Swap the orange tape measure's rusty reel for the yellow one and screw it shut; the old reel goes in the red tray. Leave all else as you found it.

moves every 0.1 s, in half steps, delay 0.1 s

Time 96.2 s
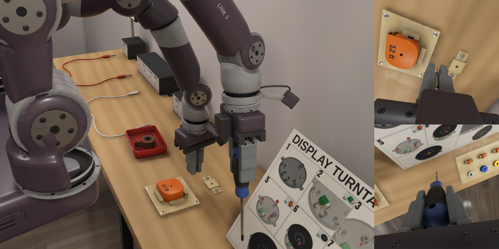C532 R529622402507598482529481406033e482516391 L508668463501600500581499559008e472552461

L426498473
L451500480
L473500489
L488500496
hold
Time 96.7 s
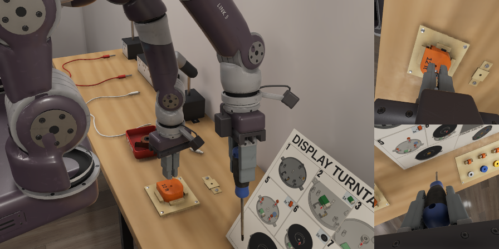C532 R529622402508598482529481406033e482516392 L494667457500600500581500559008e469545457

hold
L497502499
L499506498
L501508497
L501508497
L499510498
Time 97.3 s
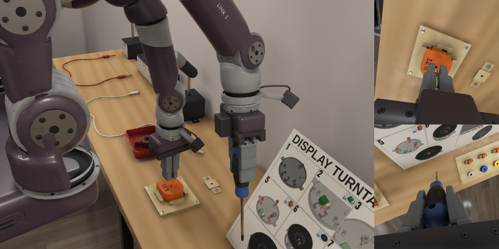C532 R529622402508598482529481406033e482516391 L494669457500600500581500559008e470546457

L497510499
L496508501
L497506502
L498504501
L498504501
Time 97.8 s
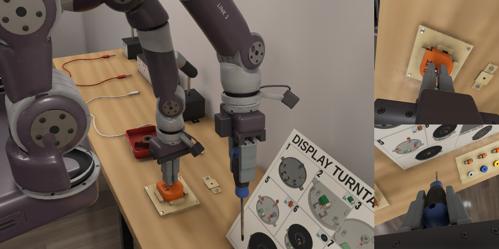C532 R529622402508598482529481406033e482516391 L495671457500600500581500559008e471548456

L497502499
L497502499
L497502499
L498502501
L498502501
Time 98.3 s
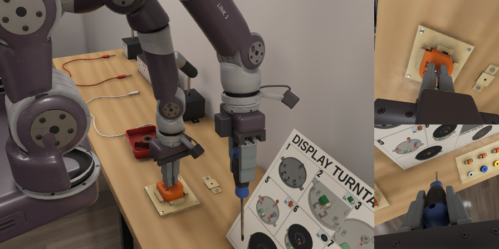C532 R529622402508598482529481406033e482516391 L495672457500600500581500559008e471550456

L497504499
L497504499
hold
L497502502
L496502501
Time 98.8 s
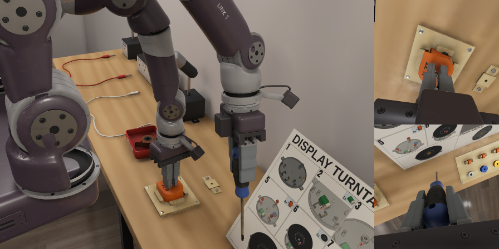C532 R529622402508598482529481406033e482516391 L495674457500600500581500559008e471551456

hold
hold
L498498501500500500514
hold
hold
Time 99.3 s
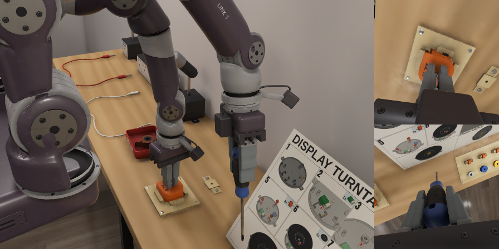C532 R529622402508598482529481406033e482516391 L495674457500600500581500559017e472551456

hold
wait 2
L497478499
L499460503501504497540
L506462520503520493500
L513474537503540491500
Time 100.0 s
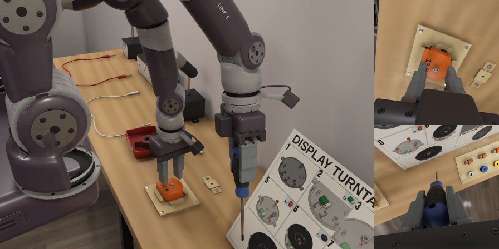C532 R529622402508598482529481406033e482516391 L495669457501600500582499557049e470547456

L520486552505552487500
R496498505 L525492558507558486500
R486500519503502501500 L521494560510562486500
R472504538504504499500e498494516 L519492560512562485500e494498523
R456508561507506500500e495492525 L516490559514560486500
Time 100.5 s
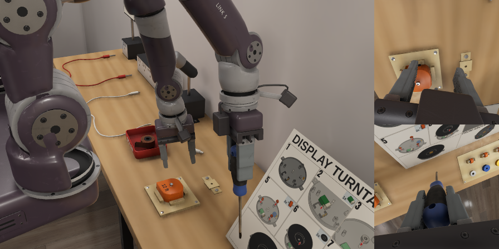C532 R528622405507598483528482406033e482516392 L501666472514599504599486509062e468544465

R445510580510506501500e487498528 L515490562515560487500e491500523
R439512589513506501500 L514490563518560488500
R438512590513506501500 L514488563520562487500
R436512591511508502500 L510486561524560489500
R436514591511510505500 L506486559527558489500
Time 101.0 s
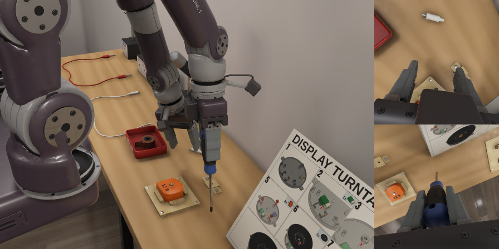C532 R513625426506599491522489403033e478515399 L505664488529595508586478453062e462545474

R437514593511510505500 L503486558529558490500
R439512592511508505500 L500486558530556492500
R441512588511508505500 L499486556532554493500
R444512581508508504500 L497486557533554495500
R456508563505506504500e493510526 L496484555534554497500e463516513
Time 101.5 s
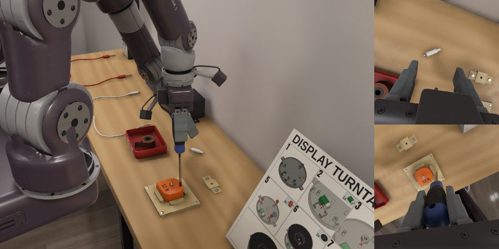C532 R497629449502600497515497401033e474519411 L506660504542589516548493413062e448550478

R469504543505504504500 L495484554537552497500
R484502523 L492482553539550498500
R494498506503502501500 L491480552540548499500
L491482547539546500500
Re503500501 L489484541534540501500e472516505
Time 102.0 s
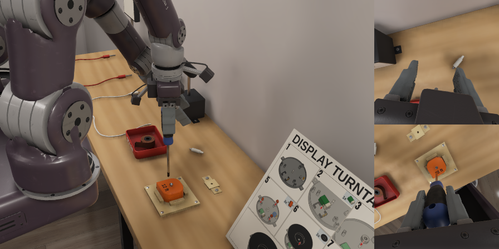C532 R492630457500600500512500401033e472521416 L504656519552582523503525403062e437555480

Re502500503 L491486530526528499500e482508505
Re502500503 L496490522519520499500e489506505
Le495504503
R499498498 L498496501
hold
